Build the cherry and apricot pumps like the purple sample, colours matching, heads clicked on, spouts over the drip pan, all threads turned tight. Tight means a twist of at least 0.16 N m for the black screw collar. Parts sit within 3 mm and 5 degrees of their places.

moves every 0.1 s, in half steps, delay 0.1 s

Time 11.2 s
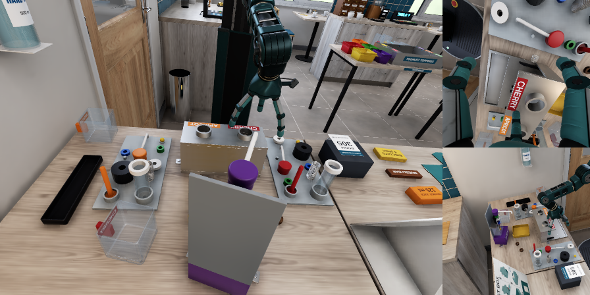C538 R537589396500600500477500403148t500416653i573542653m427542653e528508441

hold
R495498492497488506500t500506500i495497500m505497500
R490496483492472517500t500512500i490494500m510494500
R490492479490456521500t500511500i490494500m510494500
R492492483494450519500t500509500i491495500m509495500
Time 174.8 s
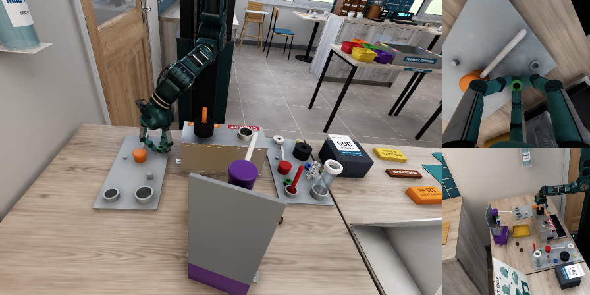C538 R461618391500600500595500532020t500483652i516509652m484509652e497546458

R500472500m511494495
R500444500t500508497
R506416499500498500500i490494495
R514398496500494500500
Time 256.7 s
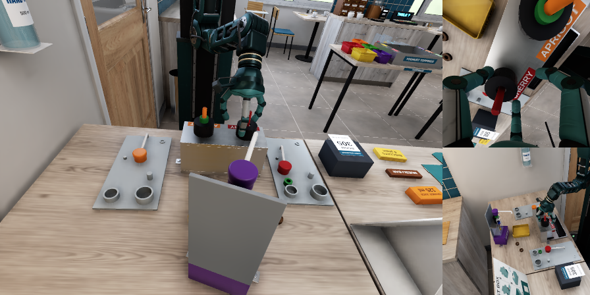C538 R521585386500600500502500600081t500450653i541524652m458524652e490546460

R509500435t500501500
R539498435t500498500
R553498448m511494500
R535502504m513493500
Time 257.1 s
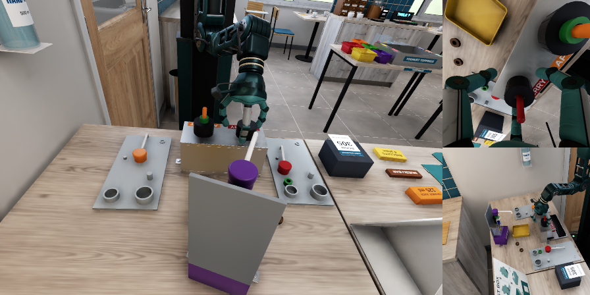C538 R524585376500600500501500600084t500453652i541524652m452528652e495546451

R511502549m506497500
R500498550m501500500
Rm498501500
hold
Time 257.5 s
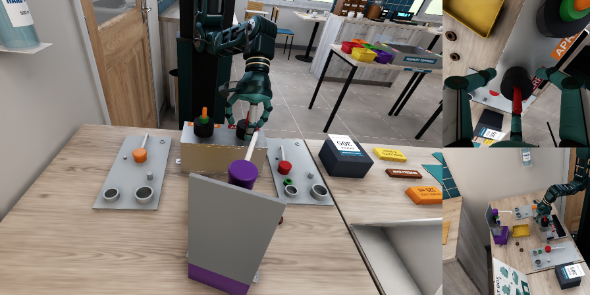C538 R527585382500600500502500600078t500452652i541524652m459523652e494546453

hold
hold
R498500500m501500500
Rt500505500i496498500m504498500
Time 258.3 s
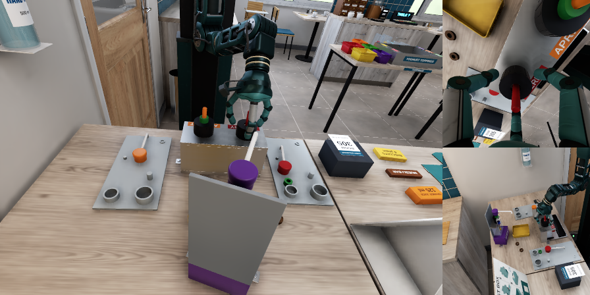C538 R527585382500600500502500600071t500457652i538522652m462522652e494546453

Rt500504500i496498500m504498500
Rt500504500i496498500m504498500
Rt500504500i496498500m504498500
Rt500504500i496498500m504498500
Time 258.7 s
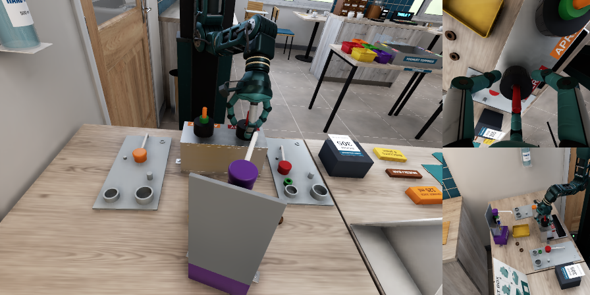C538 R527585382500600500502500600060t500462652i534519652m467519652e494546453

Rt500504500i496498500m504498500
Rt500504500i496498500m501500500
Rt500499500i499500500
Rt500504499i494497498m507496498
Rt500509498i488493496m514492496
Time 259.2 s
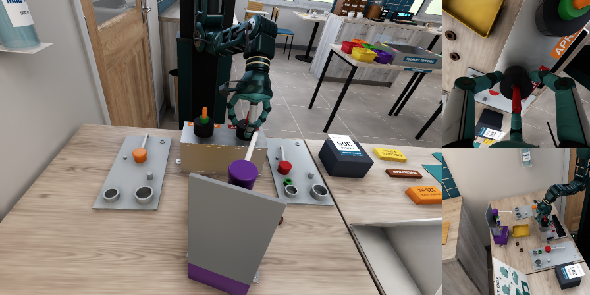C538 R527585382500600500502500600055t500464652i530517652m468518653e494546453

Rt500513496i485491494m517490494
hold
R500500500500512500500i486492495
R500500500500532500500
R500500500500548500500t500511497
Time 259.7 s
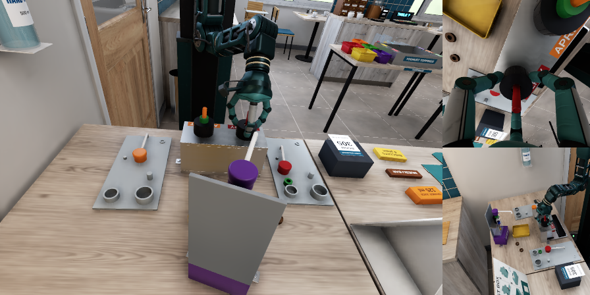C538 R527586382500600500512500599052t500466652i529517652m470518652e495546452

R500500500500554500500
R502500500502554500500
R500500500502554502500
R500500500500542500500
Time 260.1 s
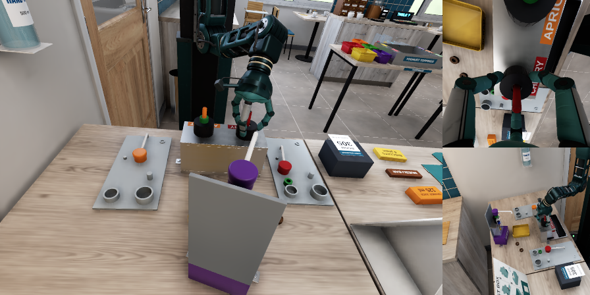C538 R527586382500600500542500591052t500466652i529517652m470517652e497546449

R500500498500522500500
R500500500500508500500
hold
R500500500m514492495
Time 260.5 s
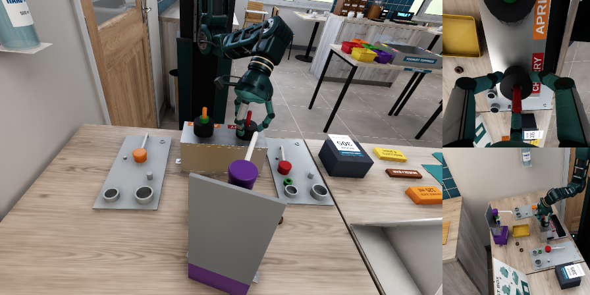C538 R527586382500600500554500584052t500466652i530517652m470517652e498546447

Rt500505498i493496498m507496498
R500502500t500499500i500500501m501500500
Ri501500500m499500500
Rt500498500i501501500m499501500
R500500500t500498500i502501499m498501500
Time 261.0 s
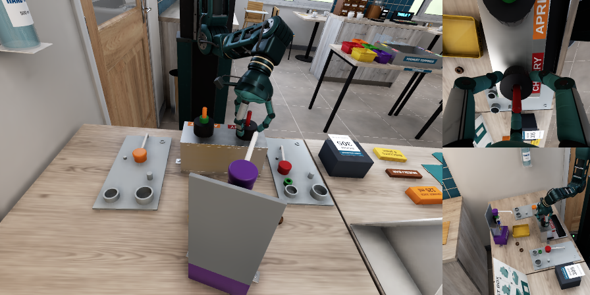C538 R527586382500600500554500584056t500464652i531518652m468518652e498546447

Rt500497500i503502500m498501500
R500482500t500494500i506503500m495503500
R500458500t500494500
R502428498
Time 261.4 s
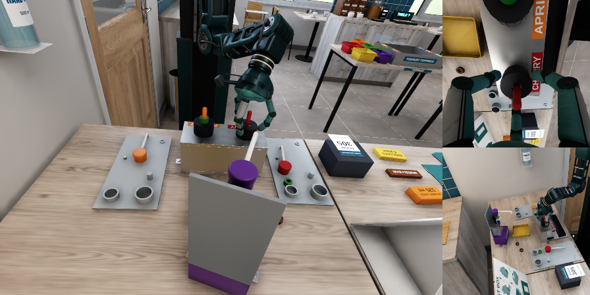C538 R527583382500600500555500584064t500460652i535520652m465520652e499546447

R504406498
R529424485
R563468467502496500500
R584516455502492502500
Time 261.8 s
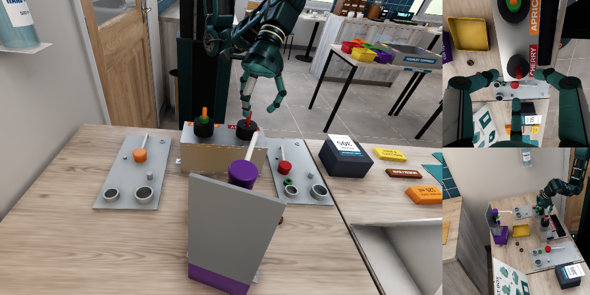C538 R531568380500600500555500584069t500457652i537521652m463521652e504545440

R587546452
R580568457
R574578462
R567586466
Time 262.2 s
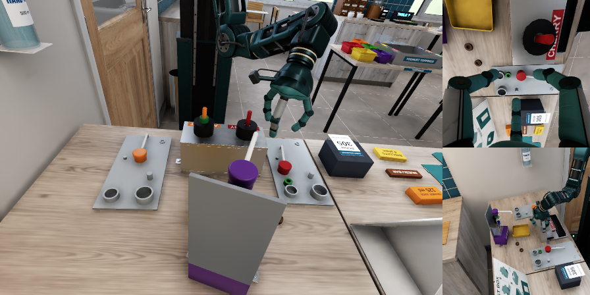C538 R548578370499600501552500585069t500457652i537521652m463521652e514542431

R561592469
R551600472498502498500
R540602478498504498500
R527594485
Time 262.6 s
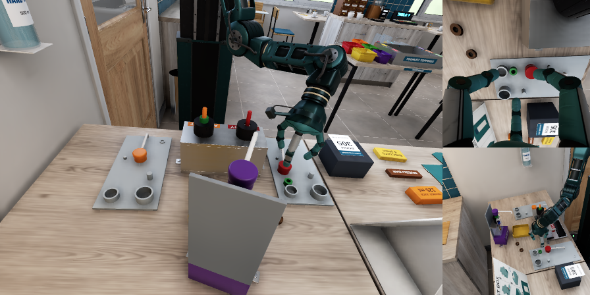C538 R560597364499600501553500585069t500457652i537521652m463521652e522538426

R513576493
R506550497500502498500
hold
R500504500
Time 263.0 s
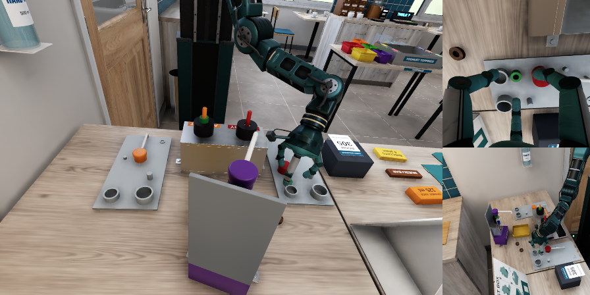C538 R563611362500600501554500584069t500457652i537521652m463521652e527534421

hold
hold
Rt500506500i495497500m505497500
Rt500511500i490494500m510494500
Rt500511500i490494500m510494500
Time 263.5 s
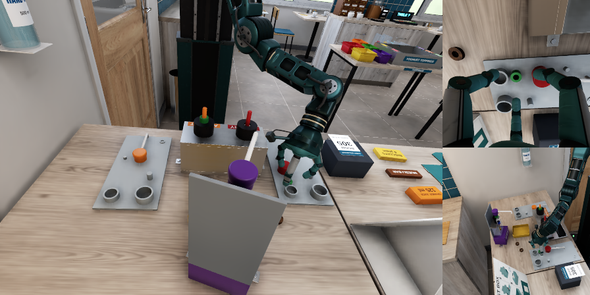C538 R563611363500600501554500584068t500458652i536521652m464521652e527534421

Rt500511500i490494500m510494500
Rt500511500i490494500m510494500
Rt500511500i490494500m510494500
Rt500511500i490494500m510494500
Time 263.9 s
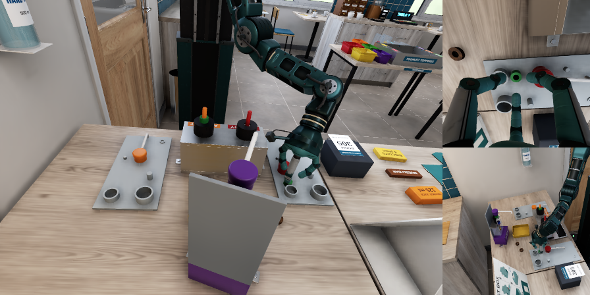C538 R563611363500600501554500584035t500475652i523513652m478513653e527534421

Rt500511500i490494500m511494500
Rt500502500i497499499m503498499
Rt500506498i492495496m508495496
Rt500504500i496498500m503498500
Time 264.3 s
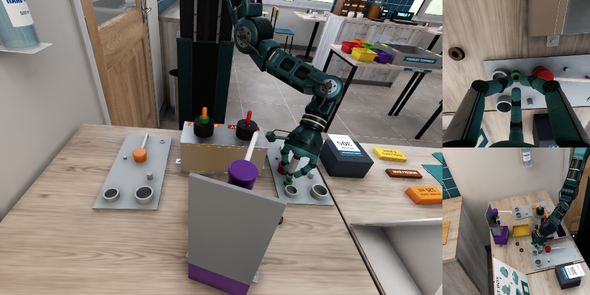C538 R563611363500600501554500584014t500485652i514508652m487508653e527534421

Rt500504499i496498499m504498499
Rt500506497i493496496m508496496
Rt500499501i502501501m499501501
Rt500502499i498499499m503499499
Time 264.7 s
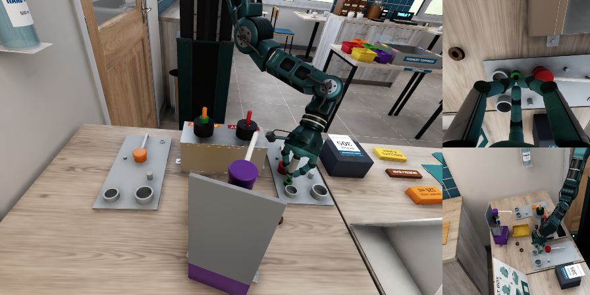C538 R563611363500600501554500584001t500491650i507504649m493504650e527534421

Rt500498502i503502503m497502503
Rt500501500i499499500m502499500
Rt500505498i493496497m507496496
Rt500501500i499499500m502499500
Rt500498502i502501502m497502502
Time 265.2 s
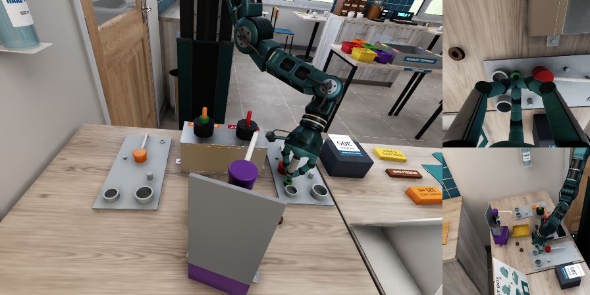C538 R563611363500600501554500584000t500491651i507504651m493504651e527534421

R500506500500506500500t500498502
R500514500500512500500
R500524500500512500500
R500530500
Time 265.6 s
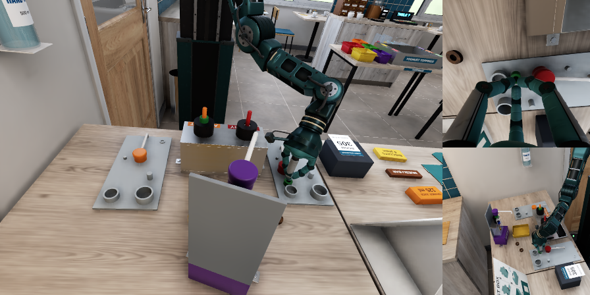C538 R562613363500600501558500581005t500489653i509505653m490505653e528534420

R500524500
hold
R492506503
R482508504500502500500
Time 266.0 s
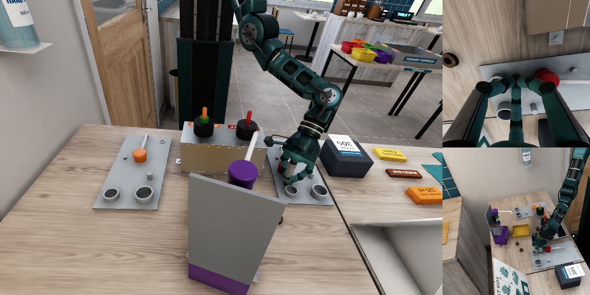C538 R563616362500600500559500580005t500489653i509505652m491505652e530532418

R475508507
R469508509i501501500
R475504509
R486498504
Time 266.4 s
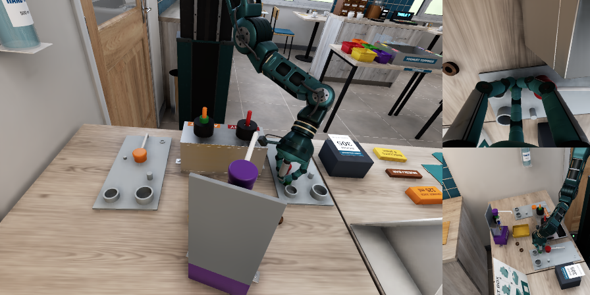C538 R558617364500600500560500580006t500489653i509505652m490506653e525535422

R496488502500496500500
R500478500500488500500
R502472500500480500500
R500474500500474500500
